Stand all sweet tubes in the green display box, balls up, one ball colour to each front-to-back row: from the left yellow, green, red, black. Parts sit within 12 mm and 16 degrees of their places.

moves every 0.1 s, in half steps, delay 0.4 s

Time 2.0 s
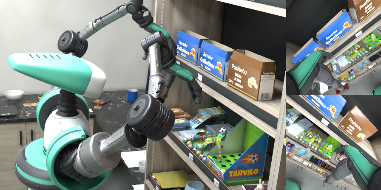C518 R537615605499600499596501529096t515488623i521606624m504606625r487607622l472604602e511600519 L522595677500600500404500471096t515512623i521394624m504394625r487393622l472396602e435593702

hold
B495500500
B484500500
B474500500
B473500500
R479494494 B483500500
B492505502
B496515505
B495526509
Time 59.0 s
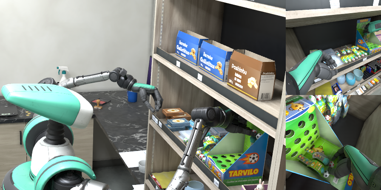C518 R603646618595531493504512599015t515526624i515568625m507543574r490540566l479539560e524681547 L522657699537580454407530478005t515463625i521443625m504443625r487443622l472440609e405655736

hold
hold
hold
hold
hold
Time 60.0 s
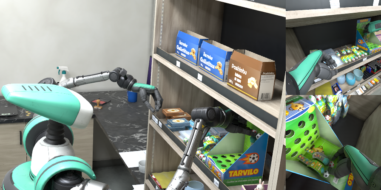C518 R603646618595531493504512599015t515526624i515568625m507543574r490540566l479539560e524681547 L522657699537580454407530478005t515463625i521443625m504443625r487443622l472440609e405655736

R468490502500498491500
R456484501502496490500t500498500i500502500
R440476505507490492500
R428472508514482497500
R425476519515480504500
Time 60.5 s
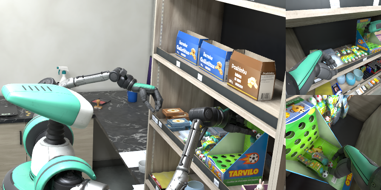C518 R600645618596528493503512599015t515526624i515568625m507543574r490540566l479539560e523682546 L522657699537580454407530478005t515463625i521443625m504443625r487443622l472440609e405655736

R425482534512478507500
R431494560506480513500
R437504582501482515500
R441510593497482517500
R443512594497484517500
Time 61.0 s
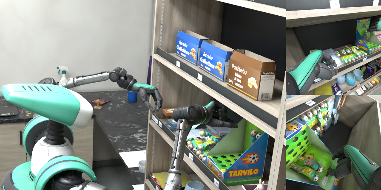C518 R584639621597525507492503600017t515524624i515570625m507543574r490540566l479539560e522684541 L522656699537580454407530478005t515463625i521443625m504443625r487443622l472440609e405655736

R451516595497486517500
R462524596496488515500
R479532599496490515500
R493540601496492515500
R501546602496492515500
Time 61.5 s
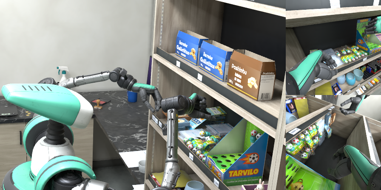C518 R568641643590537521477501597018t515524624i515570625m507543574r490540566l479539560e525682552 L522657699537580454407530478005t515463625i521443625m504443625r487443622l472440609e405654736

R501546602496494515500
R501546599496494515500
R503544594495494513500
R510548575495494513500
R516548552497496512500
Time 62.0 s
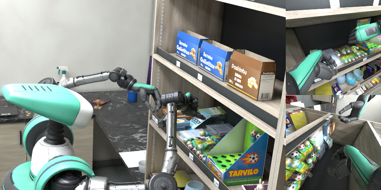C518 R564651668582551526469501595018t515524624i515570625m507543574r490540566l479539560e525680570 L522657699537580454407530478005t515463625i521443625m504443625r487443622l472440609e405654736

R520542528497498512500
R519530511498500510500
R510516502
R504506498
hold
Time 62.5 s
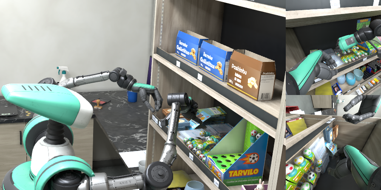C518 R566664688574562527465501594018t515524624i515570625m507543574r490540566l479539560e522679586 L522657699537580454407530478005t515463625i521443625m504443625r487443622l472440609e405654736

hold
hold
hold
hold
hold
hold
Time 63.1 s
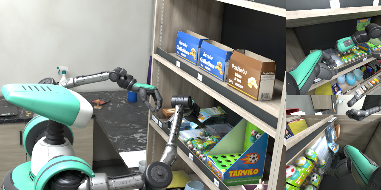C518 R567667688572564526465500594018t515524624i515570625m507543574r490540566l479539560e521679588 L522657699537580454407530478005t515463625i521443625m504443625r487443622l472440609e405654736

hold
hold
hold
hold
hold
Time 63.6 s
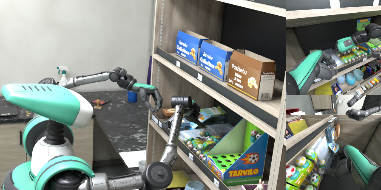C518 R568667688572564526465500594018t515524624i515570625m507543574r490540566l479539560e521679588 L522657699537580454407530478005t515463625i521443625m504443625r487443622l472440609e405655736

hold
hold
hold
hold
hold
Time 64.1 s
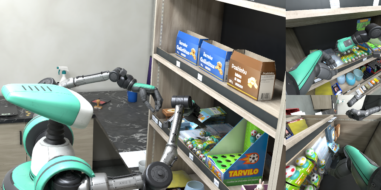C518 R568667688572564526465500594018t515524624i515570625m507543574r490540566l479539560e521679588 L522657699537580454407530478005t515463625i521443625m504443625r487443622l472440609e405655736

hold
hold
hold
hold
hold
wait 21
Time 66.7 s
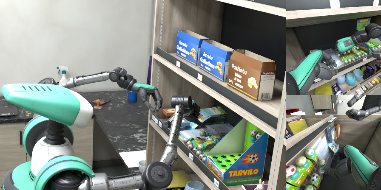C518 R568667688572564526465500594018t515524624i515570625m507543574r490540566l479539560e521679588 L522657699537580454407530478005t515463625i521443625m504443625r487443622l472440609e405655736

hold
hold
hold
hold
hold
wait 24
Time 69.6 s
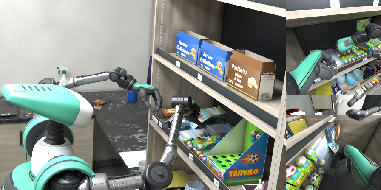C518 R568667688572564526465500594018t515524624i515570625m507543574r490540566l479539560e521679588 L522657699537580454407530478005t515463625i521443625m504443625r487443622l472440609e405655736

hold
hold
hold
hold
hold
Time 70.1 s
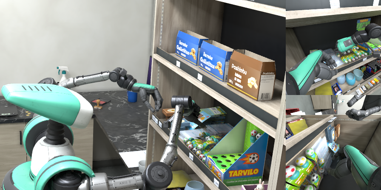C518 R568667688572564526465500594018t515524624i515570625m507543574r490540566l479539560e521679588 L522657699537580454407530478005t515463625i521443625m504443625r487443622l472440609e405655736

hold
hold
hold
hold
hold
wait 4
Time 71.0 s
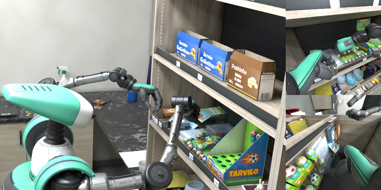C518 R568667688572564526465500594018t515524624i515570625m507543574r490540566l479539560e521679588 L522657699537580454407530478005t515463625i521443625m504443625r487443622l472440609e405655736

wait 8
R501510502501504497500
R503522505501510497500
R506536508501516497500
R510544511502518495500
R512544510502516495500
R512536506501510497500
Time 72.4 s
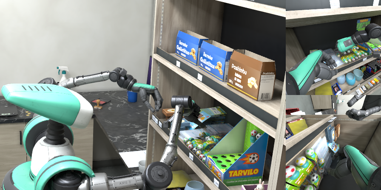C518 R568667688572564526466500594018t515524624i515570625m507543574r490540566l479539560e522680588 L522657699537580454407530478005t515463625i521443625m504443625r487443622l472440609e405654736

R510522502
R507516501
R504508500
hold
hold
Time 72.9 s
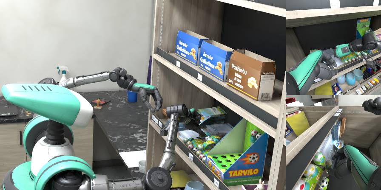C518 R570677690577561517478500598018t515524624i515570625m507543574r490540566l479539560e521685588 L522657699537580454407530478005t515463625i521443625m504443625r487443622l472440609e405655736

Rt500504500i500499500
Rt500506500i500496500
hold
Rt500505500i500496500
Rt500504500i500496500
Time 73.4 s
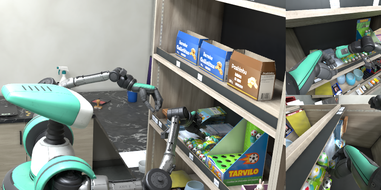C518 R571679690577562517479500598018t515524624i515570625m507543574r490540566l479539560e521686588 L522657699537580454407530478005t515463625i521443625m504443625r487443622l472440609e405654736

Rt500500499i500501500
Ri500500499r500500499l500500499
Rm499500499
Rt500502500i500498500
Rl500501499
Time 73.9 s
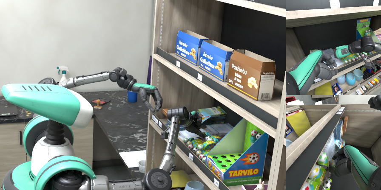C518 R571679690577561517479500598009t515530625i515566625m507543574r490540566l479539560e521686588 L522657699537580454407530478005t515463625i521443625m504443625r487443622l472440609e405655736

Rr500500499
hold
Rm500501499
Rt500501500i500499500
Rt500501500m500500501
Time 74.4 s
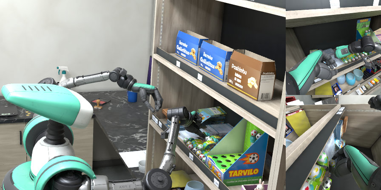C518 R571679690577561517479500598010t515530624i515566625m506543573r490540565l479539559e521686588 L522657699537580454407530478005t515463625i521443625m504443625r487443622l472440609e405655736

R498500501t500499500i500501500m500499501
Rt500498500i500501500
Rt500497500i500502500
Ri500502500
Rt500497500i500501500r500500501
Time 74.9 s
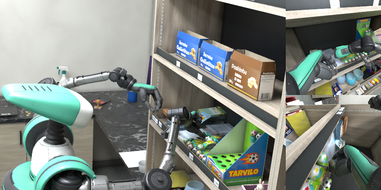C518 R571679690577561517479500598010t515530624i515567626m506543573r490540564l479540558e521686588 L522657699537580454407530478005t515463625i521443625m504443625r487443622l472440609e405655736

Rm500501501l500500501
Rt500498500
R499500498r500500501
R497500499
R496502500
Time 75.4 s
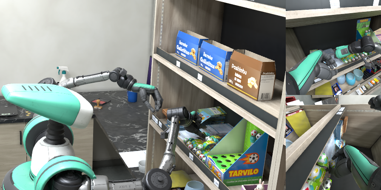C518 R571679691577561517479500598014t515526624i516569626m506543573r490540565l479540558e521686588 L522657699537580454407530478005t515463625i521443625m504443625r487443622l472440609e405655736

hold
hold
Rt500501500i499499500
Rt500505500i499495500
hold
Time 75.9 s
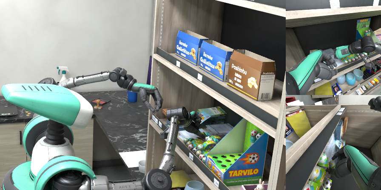C518 R570680691577561517479500598016t515525624i516569626m506544574r491540566l479540559e521686588 L522657699537580454407530478005t515463625i521443625m504443625r487443622l472440609e405655736

Rt500505500i500494500
Rt501500500
Rt501501499
Ri500498499m500500499r500500499
Rl500500499
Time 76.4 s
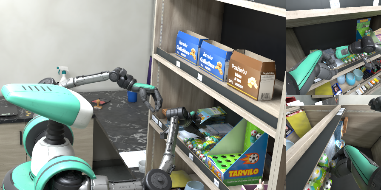C518 R570680691577561517479500598011t514528625i515565626m506544574r491540566l479540559e521686588 L522657699537580454407530478005t515463625i521443625m504443625r487443622l472440609e405655736

hold
Rm500500499
hold
hold
hold
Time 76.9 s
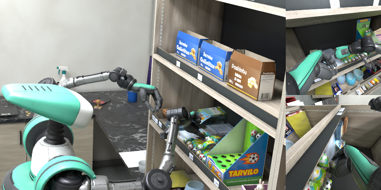C518 R570680691577561517479500598012t515527624i515564625m506544573r491540565l478540559e521686588 L522657699537580454407530478005t515463625i521443625m504443625r487443622l472440609e405655736

R497490499500500496500
R495480498502500490500e505490491
R490462498505500482500
R490448498507500477500
R493438499507500472500
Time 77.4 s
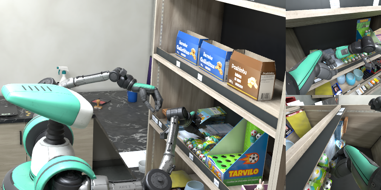C518 R570680691577561517479500598012t515527624i515564625m506544573r491540565l478540558e521686588 L522657699537580454407530478005t515463625i521443625m504443625r487443622l472440609e405655736

R497432499507500468500
R504432500507500463500t500502500
R512436501507500463500
R517444503508500465500
R522452505508500465500
